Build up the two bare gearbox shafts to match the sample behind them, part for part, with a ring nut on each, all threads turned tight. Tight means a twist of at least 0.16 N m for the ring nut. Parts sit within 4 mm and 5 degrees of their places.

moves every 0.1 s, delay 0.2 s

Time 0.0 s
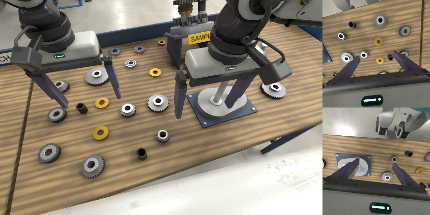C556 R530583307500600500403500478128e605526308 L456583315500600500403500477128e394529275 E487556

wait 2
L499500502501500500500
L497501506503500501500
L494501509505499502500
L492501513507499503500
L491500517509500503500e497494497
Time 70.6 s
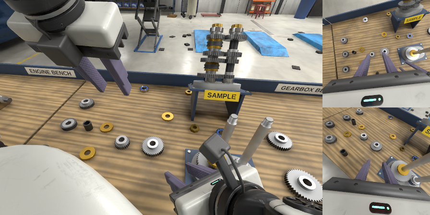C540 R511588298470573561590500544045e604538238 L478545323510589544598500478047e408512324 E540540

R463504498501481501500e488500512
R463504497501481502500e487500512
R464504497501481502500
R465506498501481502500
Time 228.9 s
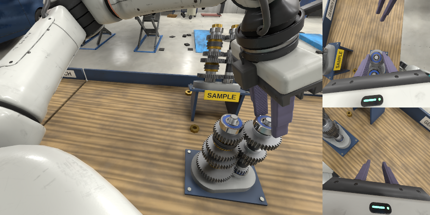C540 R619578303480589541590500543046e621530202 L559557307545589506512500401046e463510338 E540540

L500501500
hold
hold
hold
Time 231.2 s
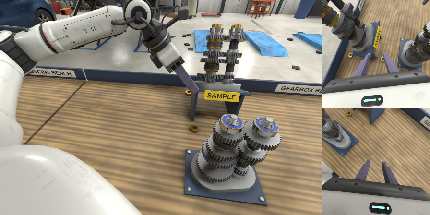C540 R619578303480589541590500543046e621530202 L527569363559580512521500402051e417531334 E540540

L477520543501498496500
L477521544501497496500
L480522544502497496500e500503501
L491524544502497496500
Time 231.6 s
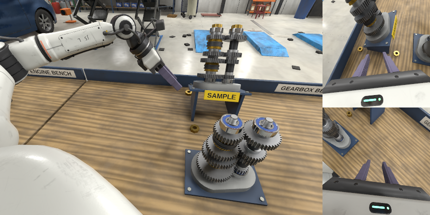C540 R619578303480589541590500543046e621530202 L517578382563577515523499403051e412535331 E540540

L506526542502497496500
L524526535502497496500
L538521526502497496500
L538516517502498497500
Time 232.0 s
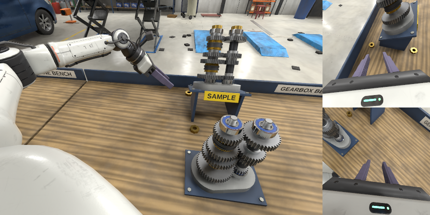C540 R619578303481589541590500543046e621530202 L513589401567572518527499404051e417539334 E540540

L531511510501498498500
L518505505
hold
hold
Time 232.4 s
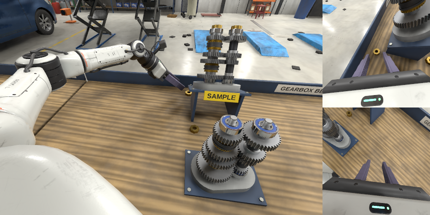C540 R619578303481589541590500543046e621530202 L528597410570569522530500405051e432544339 E540540

hold
hold
L508509502
L515517505
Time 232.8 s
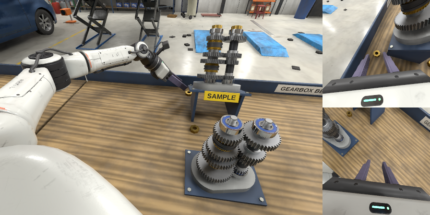C540 R619578303481589541590500543046e621530202 L529597410569568522531500405051e432544339 E540540

L520522506
L519522507
L516519505
L511514504
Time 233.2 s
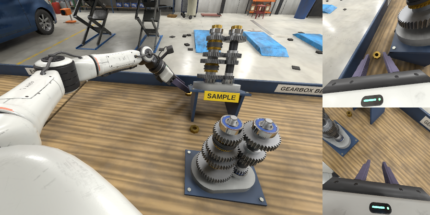C540 R619578303481589541590500543046e621530202 L535604412569569522530500405051e442548341 E540540

L506506502
L502501501
hold
L500500500500500500460
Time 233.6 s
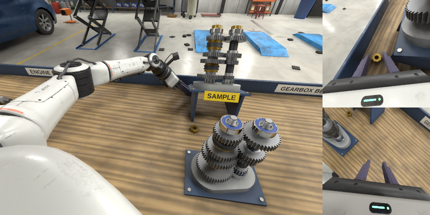C540 R619578303481589541590500543046e621530202 L539609414569569522530500405051e446550341 E540540

L500500500500500500460
L500500500500500500460
hold
L500500500500500500460
L500500500500500500490
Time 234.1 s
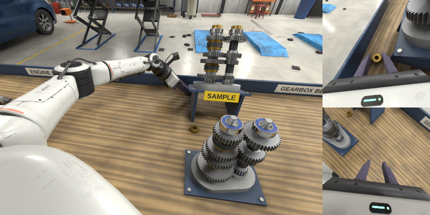C540 R619578303480589541590500543046e621530202 L539609414569568522530500405036e446550341 E540540

L500500500500500500490
L500500500500500500490
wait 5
L489494496e485493500
L478487493e470488497
L471482492e464488494
L470482490e466489493
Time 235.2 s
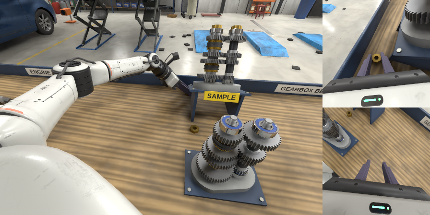C540 R619578303480589541590500543046e621530202 L538608413569569522530500405035e444549341 E540540

L469483489500501500500
L469482489
L471480488
L476478484499502500500
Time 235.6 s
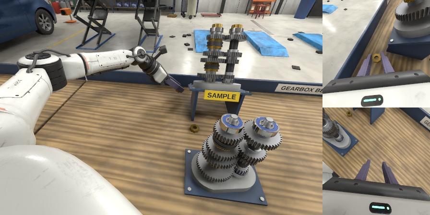C540 R619578303480589541590500543046e621529202 L525600409569568523531501405035e428543338 E540540

L489474474499506500500
L502470464500508500500
L510468459500509500500
L513467458499510500500
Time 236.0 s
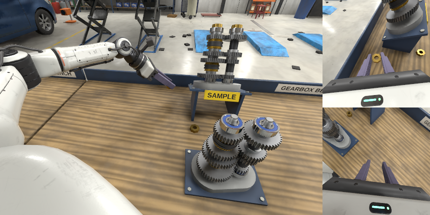C540 R619577303480589541590500543046e621529202 L515590401570568520527500404035e416539333 E540540

L514468458499510500500
L514468457500510500500
L513467457500510499500
L513467457499510499500
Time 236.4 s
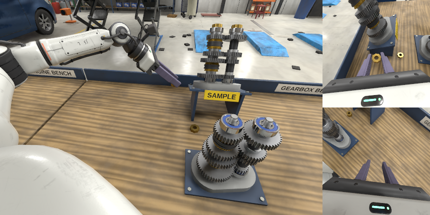C540 R619578303480589541590500543046e621529202 L520576383572568510514500401035e412536331 E540540

L514468458499510500500
L514468458500511500500
L513469457500511500500e508489504
L514471455499510500500
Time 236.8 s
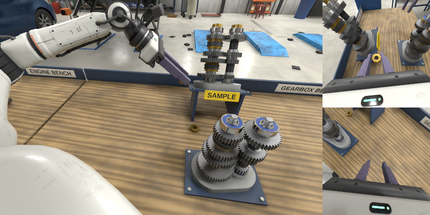C540 R619578303480589541590500543046e621529202 L526561362573568498497500400035e412533331 E540540

L515476453499510500500
L515482451500510500500
L515488449500510500500
L515493448500510499500
